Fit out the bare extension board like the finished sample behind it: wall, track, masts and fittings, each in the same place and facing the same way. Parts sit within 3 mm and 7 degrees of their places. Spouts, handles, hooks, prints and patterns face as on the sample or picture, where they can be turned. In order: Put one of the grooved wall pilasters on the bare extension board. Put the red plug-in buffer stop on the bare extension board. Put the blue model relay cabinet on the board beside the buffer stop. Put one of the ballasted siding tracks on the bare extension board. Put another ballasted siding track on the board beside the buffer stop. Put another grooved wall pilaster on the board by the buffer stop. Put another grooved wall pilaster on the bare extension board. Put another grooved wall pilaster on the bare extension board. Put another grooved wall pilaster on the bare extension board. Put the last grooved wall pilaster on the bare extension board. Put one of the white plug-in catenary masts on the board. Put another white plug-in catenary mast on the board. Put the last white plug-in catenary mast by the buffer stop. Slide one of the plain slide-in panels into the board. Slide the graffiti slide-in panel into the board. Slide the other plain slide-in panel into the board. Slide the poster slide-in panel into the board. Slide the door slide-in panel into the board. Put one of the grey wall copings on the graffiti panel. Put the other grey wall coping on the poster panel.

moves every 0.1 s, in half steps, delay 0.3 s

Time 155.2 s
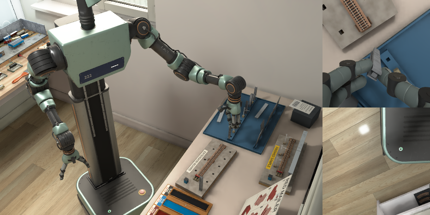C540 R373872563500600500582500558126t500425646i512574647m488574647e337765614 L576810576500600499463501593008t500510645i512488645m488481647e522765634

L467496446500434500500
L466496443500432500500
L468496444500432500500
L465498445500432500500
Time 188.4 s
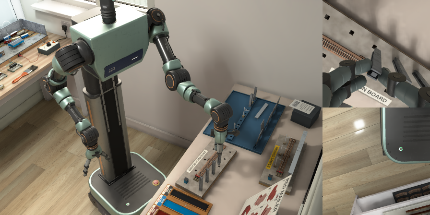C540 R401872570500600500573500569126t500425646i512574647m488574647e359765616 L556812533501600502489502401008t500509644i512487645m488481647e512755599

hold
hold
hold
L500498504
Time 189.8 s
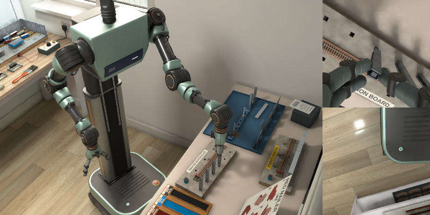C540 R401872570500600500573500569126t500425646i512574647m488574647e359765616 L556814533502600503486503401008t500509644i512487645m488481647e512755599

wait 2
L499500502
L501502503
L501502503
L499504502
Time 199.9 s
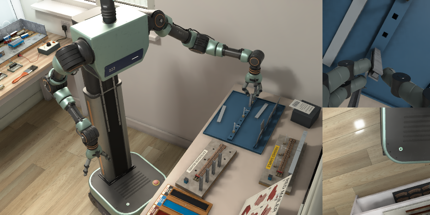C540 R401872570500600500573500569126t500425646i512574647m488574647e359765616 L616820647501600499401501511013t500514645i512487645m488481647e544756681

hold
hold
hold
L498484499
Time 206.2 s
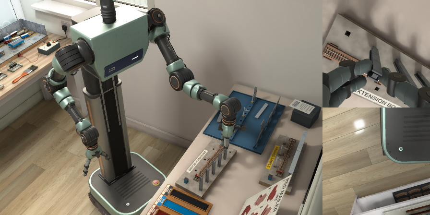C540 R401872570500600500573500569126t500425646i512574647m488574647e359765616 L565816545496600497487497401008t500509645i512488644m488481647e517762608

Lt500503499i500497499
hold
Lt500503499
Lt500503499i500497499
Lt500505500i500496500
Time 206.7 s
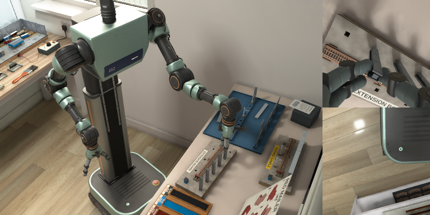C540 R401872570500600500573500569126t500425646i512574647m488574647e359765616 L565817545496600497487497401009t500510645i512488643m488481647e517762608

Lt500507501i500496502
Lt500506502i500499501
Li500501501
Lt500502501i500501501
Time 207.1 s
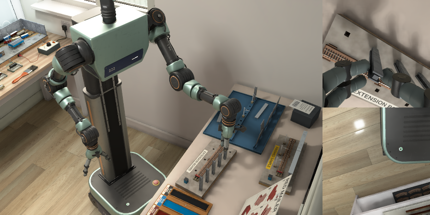C540 R401872570500600500573500569126t500425646i512574647m488574647e359765616 L565817545496600497487497401016t500515644i512483642m488481647e517762609

hold
Li500500501
Li500499501
L497496501i500498502
L497482501i500499502
L500466504
L506458514494500499500
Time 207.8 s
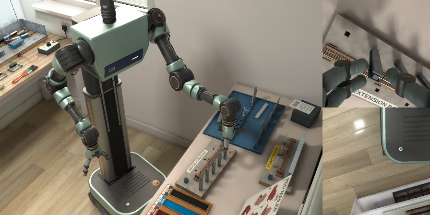C540 R401872570500600500573500569126t500425646i512574647m488574647e359765616 L565817545496600497487497401022t500520645i512482645m488481647e517762608

L510464525487500498500
L509484531486500497500
L507504526488500496500
L505516516494500499500
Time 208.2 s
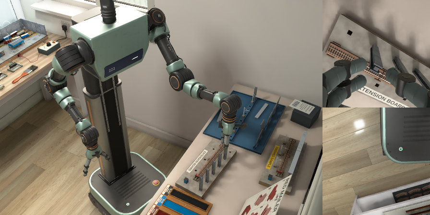C540 R401872570500600500573500569126t500425646i512574647m488574647e359765616 L565811546497600495487495401022t500520645i512481647m488481647e517763609

L502518505
L499516502
L496520503
L496524504
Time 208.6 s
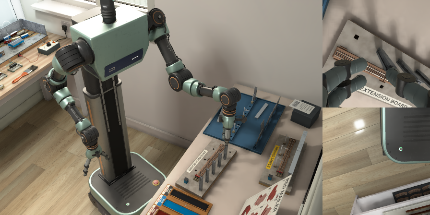C540 R401872570500600500573500569126t500425646i512574647m488574647e359765616 L567811551498599487487487402022t500520645i512481647m488481647e516769616

L497524505
L500520504t500500501
L499518506
L498508504t500501502
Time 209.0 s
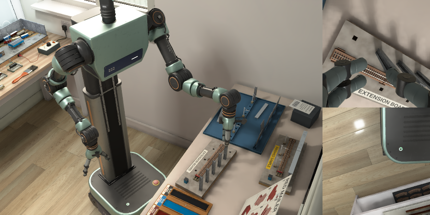C540 R401872570500600500573500569126t500425646i512574647m488574647e359765616 L567813550498599486487486402022t500520645i512481647m488481647e516769617

L498496504
L499480502t500502502
L499464502
L497456501t500500499
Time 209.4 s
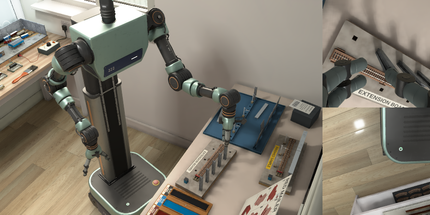C540 R401872570500600500573500569126t500425646i512574647m488574647e359765616 L567813551498599486487486402021t500519645i512481647m488481647e516769617

L496460503
L499476502
hold
hold
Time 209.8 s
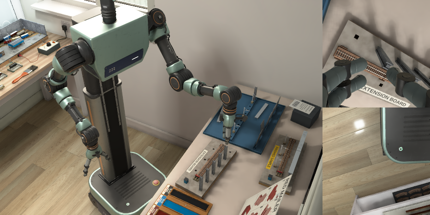C540 R401872570500600500573500569126t500425646i512574647m488574647e359765616 L567808551498599487487487402023t500521646i512481647m488481647e517768616

L499498502
B500501500
B497509500
B493524500
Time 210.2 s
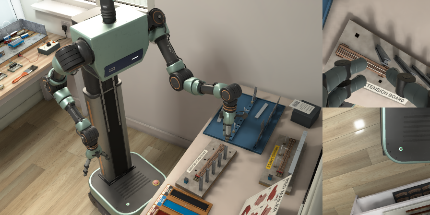C540 R401872570500600500573500569126t500425646i512574647m488574647e359765616 L567805551498599487487487402022t500520645i512481647m488481647e517768615

B489539500
B486548501
B485550501
B487545501
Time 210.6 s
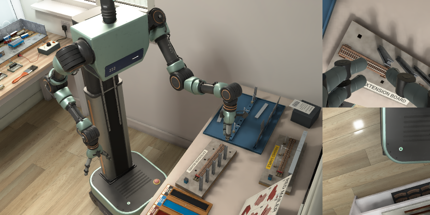C540 R403873573500600501573499569126t500425646i512574647m488574647e361765620 L568805553498599488487488402022t500520645i512481647m488481647e519768619

B491534500
B496516500
hold
hold
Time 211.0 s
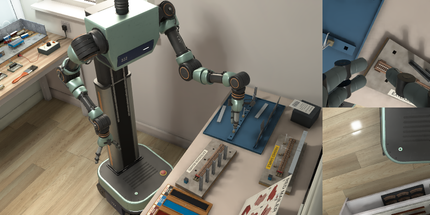C540 R415872593499600500573501569126t500425646i512574647m488574647e372765638 L581805574498599487487487402022t500520645i512481647m488481647e530768638

hold
hold
hold
hold
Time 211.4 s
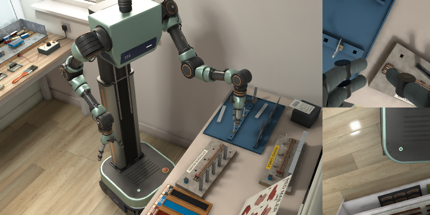C540 R417873595500600500573500569126t500425646i512574647m488574647e374765641 L582805576498599487487487402022t500520645i512481647m488481647e532768641

hold
hold
hold
L505498516
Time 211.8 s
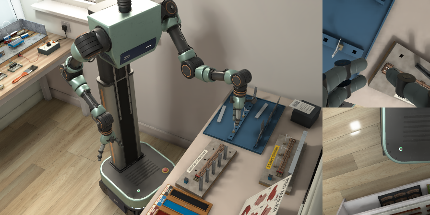C540 R417872596500600500573500569126t500425646i512574647m488574647e374765642 L583805577498599487487487402022t500520645i512481647m488481647e533768641

L514500534
L524500555503498499500
L533502572504496500500
L540502587504496500500
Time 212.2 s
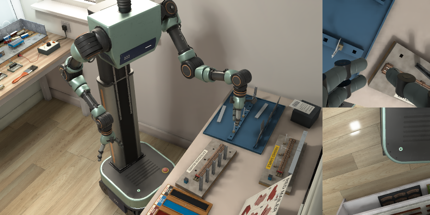C540 R417872595500600500573500569126t500425646i512574647m488574647e374765642 L583805577498599487487487402022t500520645i512481647m488481647e533768642

L542502590504498500500
L544502596504498500500
L543502593504496500500
L541500592505496498500
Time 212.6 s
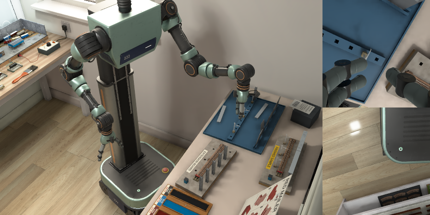C540 R417872596500600500573500569126t500425646i512574647m488574647e374765642 L590806592499599490489489401022t500520645i512481647m488481647e538771652

L543502593505496498500
L543502593504498500500
L543502593504498500500
L544502596505496498500
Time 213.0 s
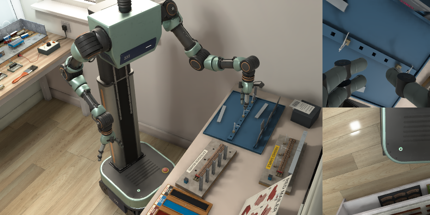C540 R417872596500600500573500569126t500425646i512574647m488574647e374765642 L600806612499600493491493401022t500520645i512481647m488481647e545772668

L544502596505496498500
L543500593504496500500
L542500590504496500500
L540500587505498498500
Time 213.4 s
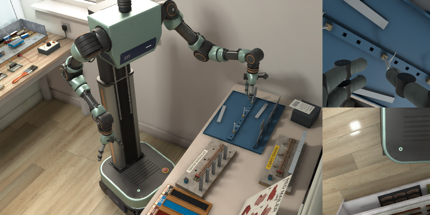C540 R417872596500600500573500569126t500425646i512574647m488574647e374765642 L610807632500600496493496400022t500520645i512481647m488481647e552768685

L533502577504498497500
L525500557
L517498538503498499500
L506498519
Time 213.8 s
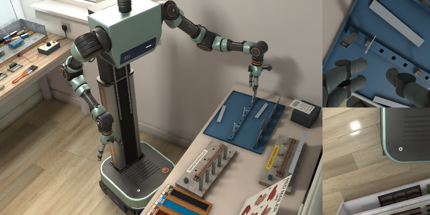C540 R417872596500600500573500569126t500425646i512574647m488574647e374765642 L619808651500600500496500400022t500520645i512481647m488481647e557761700

hold
hold
hold
hold
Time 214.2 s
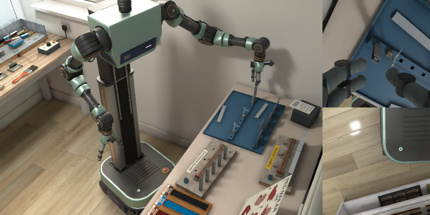C540 R417872596500600500573500569126t500425646i512574647m488574647e374765642 L624808661501600501497501400022t500520645i512481647m488481647e558757705

hold
L496496498
L496496496
hold
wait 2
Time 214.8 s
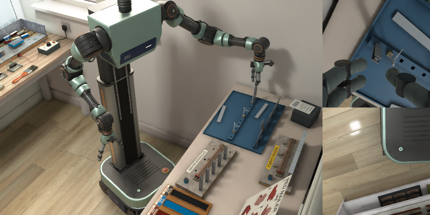C540 R417872596500600500573500569126t500425646i512574647m488574647e374765642 L623808660501600502497502400022t500520645i512481647m488481647e558757705

L499512502
L501528503499498502500
L499538502
L498540499
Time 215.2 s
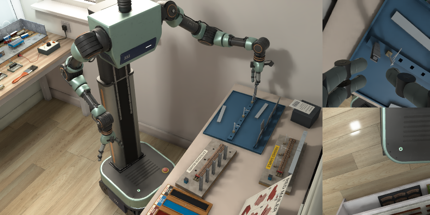C540 R417872596500600500573500569126t500425646i512574647m488574647e374765642 L623808660501600502497502400022t500520645i512481647m488481647e558758705

L498534499
L497524501
L498512499
hold
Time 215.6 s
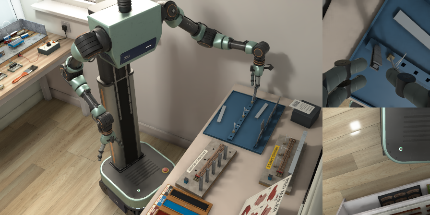C540 R417872596500600500573500569126t500425646i512574647m488574647e374765642 L623816660500600501498501400022t500520645i512481647m488481647e557760703

hold
L497496501
Lt500497501i500503501
Lt500494499i500507498
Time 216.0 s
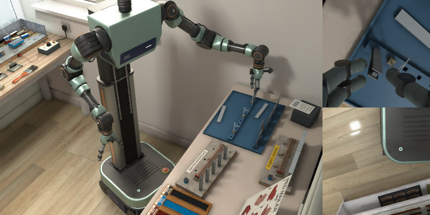C540 R417872596500600500573500569126t500425646i512574647m488574647e374765642 L624820660500600501498501400022t500520645i512481647m488481647e556761702

Lt500493499
Lt500493498i500507498
Lt500493499i500507498
Lt500493499i500506498
Li500506498
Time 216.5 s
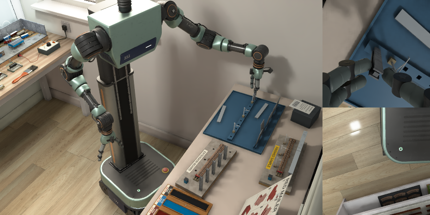C540 R417872596500600500573500569126t500425646i512574647m488574647e374765642 L623820660500600501498501400013t500514645i512487645m488481647e556761702

Lt500493498i500506497
hold
Li500507497
hold
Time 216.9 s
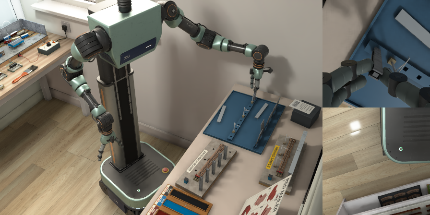C540 R417872596500600500573500569126t500425646i512574647m488574647e374765642 L623819660500600501498501400009t500511645i512489645m488481647e556761702

hold
L498484499
L498470499
L497456501
L497442501
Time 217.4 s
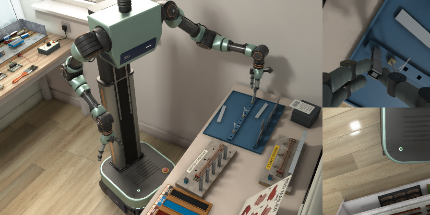C540 R417872596500600500573500569126t500425646i512574647m488574647e374765642 L623819660500600501498501400008t500510645i512488645m488481647e556761702

L498424499
L495412493
L485412472
L473424451500502500500
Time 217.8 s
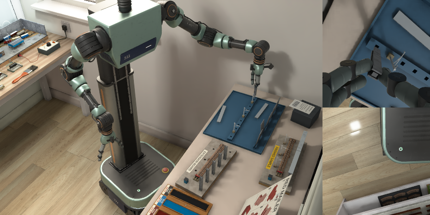C540 R417872596500600500573500569126t500425646i512574647m488574647e374765642 L624811660500600501498501400008t500510645i512488645m488481647e558758704

L461452425
L455478411499502497500
L450496404496502494500
L448502403495504488500
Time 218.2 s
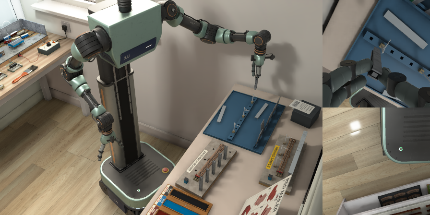C540 R417872596500600500573500569126t500425646i512574647m488574647e374765642 L621794655501600501498501400008t500510645i512488645m488481647e561755703

L447504404492504485500
L449504405490502484500
L449506405487502485500
L449506405487504487500
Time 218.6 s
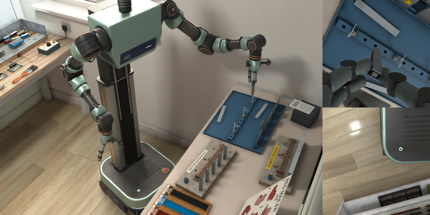C540 R417872596500600500573500569126t500425646i512574647m488574647e374765642 L611792635505600499496499400008t500510645i512488645m488481647e556764688

L450506404490504493500
L452504407496502500500
L453504405501502507500
L453504405507504513500
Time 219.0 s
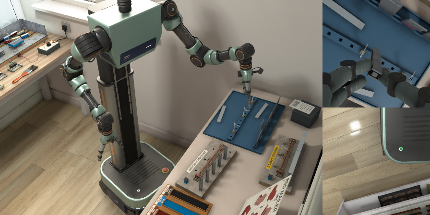C540 R417872596500600500573500569126t500425646i512574647m488574647e374765642 L600794612517598489492490401008t500510645i512488645m488481647e542774668

L453504405511504514500
L452504403511504514500
L452504403513502513500
L453504405513502511500
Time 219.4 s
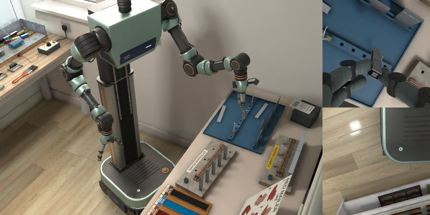C540 R417872596500600500573500569126t500425646i512574647m488574647e374765642 L590795591510599492491493401008t500510645i512488645m488481647e534770646

L452508407508502506500
L455516411501504503500
L463536430
L473556451
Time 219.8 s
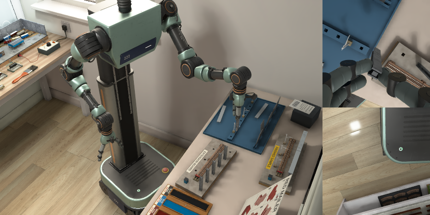C540 R417872595500600500573500569126t500425646i512574647m488574647e374765642 L581796573501600500490501401008t500509645i512488645m488481647e532761632

L487556476
L496546494
L501534503
L500524504
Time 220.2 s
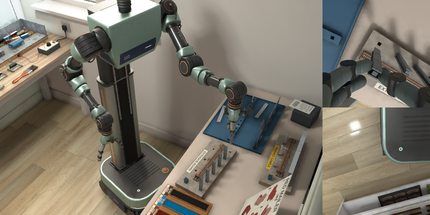C540 R417872595500600500573500569126t500425646i512574647m488574647e374765642 L573804557500600502488502401008t500509645i512488645m488481647e529752623

L499512502
hold
hold
hold
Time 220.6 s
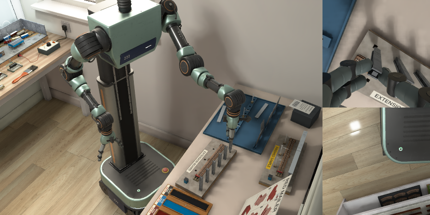C540 R417872596500600500573500569126t500425646i512574647m488574647e374765642 L572812556500600501488501401008t500509645i512488645m488481647e530752623

hold
L500498504
L502498505
hold
hold
